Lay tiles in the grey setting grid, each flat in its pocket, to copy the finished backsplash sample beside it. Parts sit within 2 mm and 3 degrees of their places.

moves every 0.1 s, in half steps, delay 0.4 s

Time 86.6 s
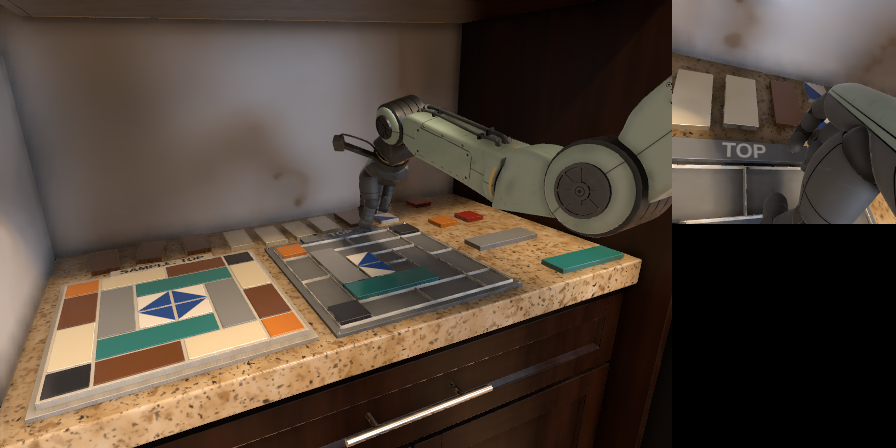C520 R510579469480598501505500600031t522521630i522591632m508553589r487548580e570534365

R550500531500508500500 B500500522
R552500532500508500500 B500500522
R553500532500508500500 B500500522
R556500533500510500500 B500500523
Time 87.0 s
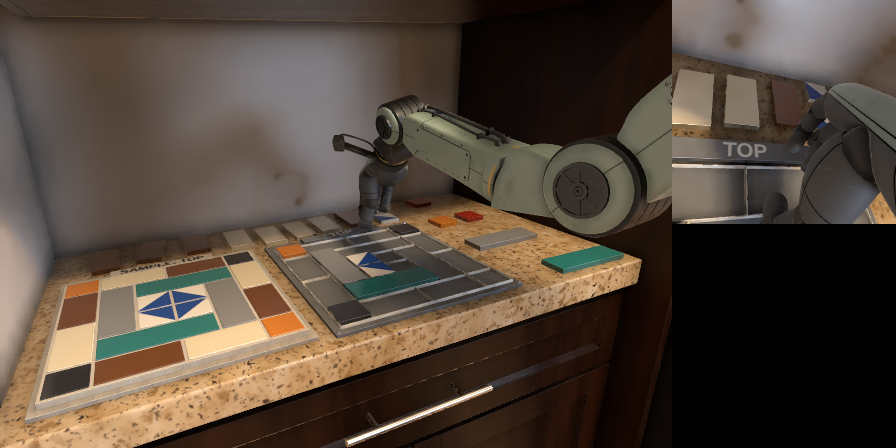C520 R510579469480598501504500600031t522521630i522591632m508553589r487548580e569534365

R557498533500510500500 B500500523
R555498532500510497500 B500500523
R557500534501510497500 B500500523
R556500535500508500500 B500500524
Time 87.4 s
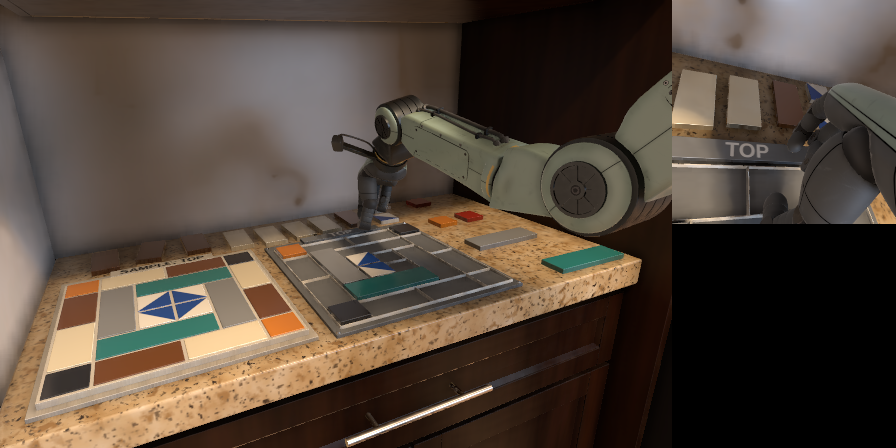C520 R509579468480598501504500600031t522521630i522591632m508553589r487548580e568534364

R559500536500508500500 B500500524
R559500535500510500500 B500500524
R560500535500510500500 B500500524
R561498535502510499500 B500500525
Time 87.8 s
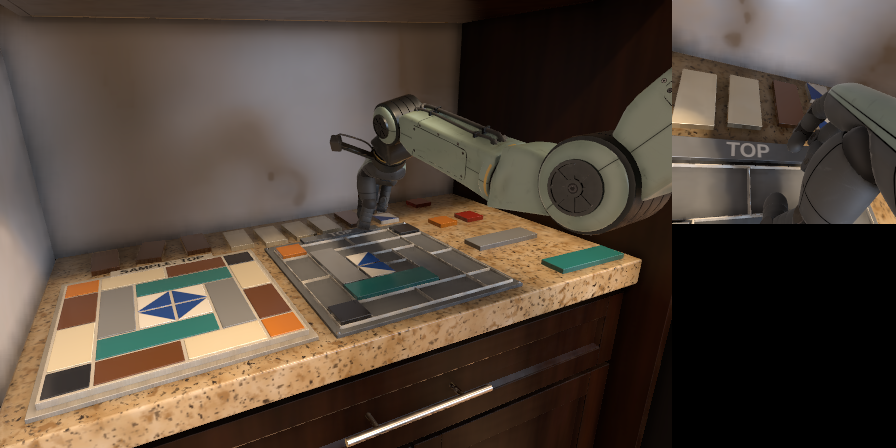C520 R509579468480598501504500600031t522521630i522591632m508553589r487548580e568533364

R562498535502510499500 B500500525
R561500536500510500500 B500500525
R562500536500512500500 B500500524
R563500537500512500500 B500500525
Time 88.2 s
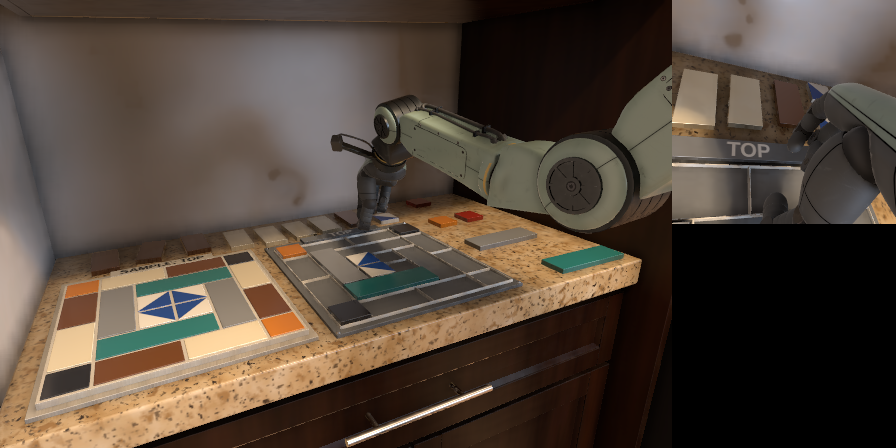C520 R509579468480598500504500600031t522521630i522591632m508553589r487548580e567532363

R562502536500510500500 B500500525
R560500536502510499500 B500500525
R561500536502510499500 B500500524
R563498536500510500500 B500500524
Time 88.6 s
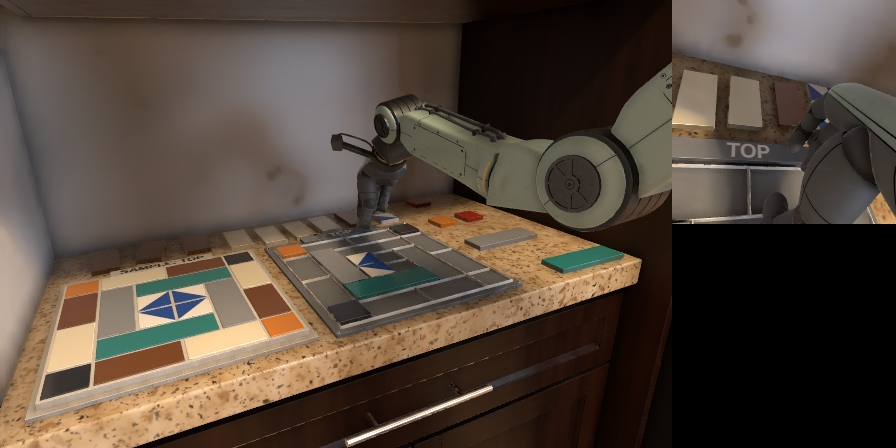C520 R509579468480598501504500600031t522521630i522591632m508553589r487548580e567532363

R562498538499510498500 B500500524
R560500535499510498500 B500500524
R559500534500510500500 B500500524
R560500535500510500500 B500500524
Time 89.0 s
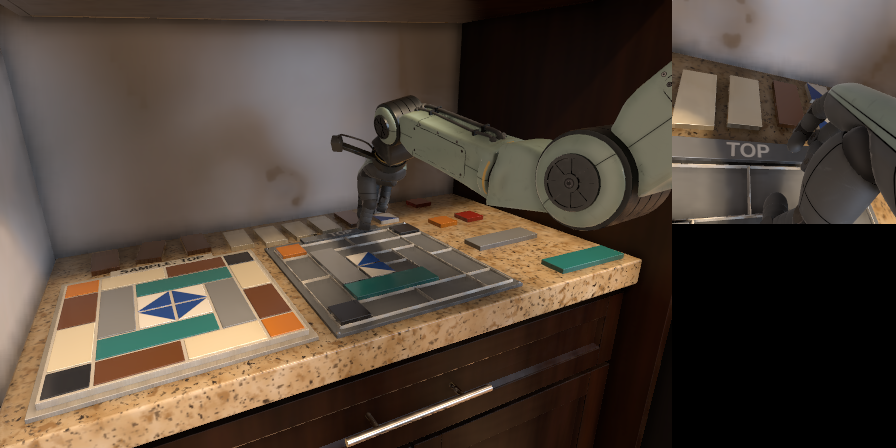C520 R510579468480598501504500600031t522521630i522591632m508553589r487548580e566531363

R561500535502510499500 B500500524
R560500535502510500500 B500500524
R559500534500510500500 B500500523
R558498535500510500500 B500500522
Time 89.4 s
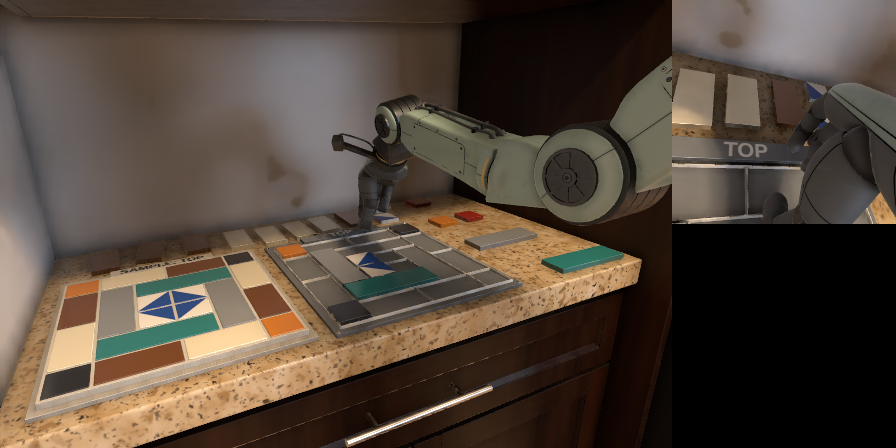C520 R510579469480598500504501600031t522521630i522591632m508553589r487548580e566530363

R559500534500510500500 B500500522
R556500533500508500500 B500500522
R556498532500508498500 B500500522
R555498531502510498500 B500500522
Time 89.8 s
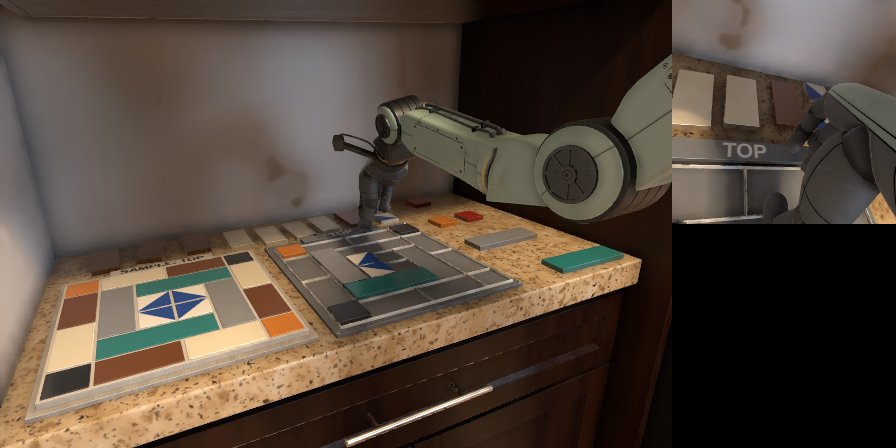C520 R510579469480598501505500600031t522521630i522591632m508553589r487548580e565529362

R554500532502510500500 B500500521
R553502531500508500500 B500500520
R553500530500508500500 B500500519
R552500530500510500500 B500500519
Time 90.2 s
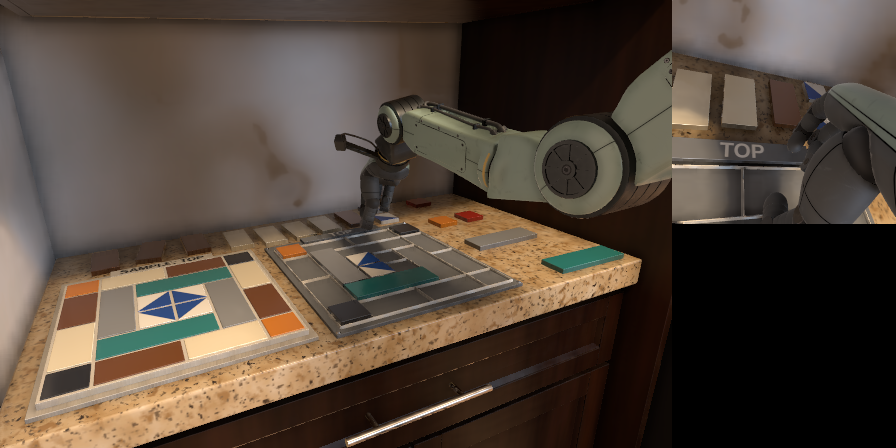C520 R511579469480598501505500600031t522521630i522591632m508553589r487548580e565528362

R550500529500508500500 B500500519
R547498526500508500500 B500500519
R547498527500508500500 B500500518
R546498528502508498500 B500500517
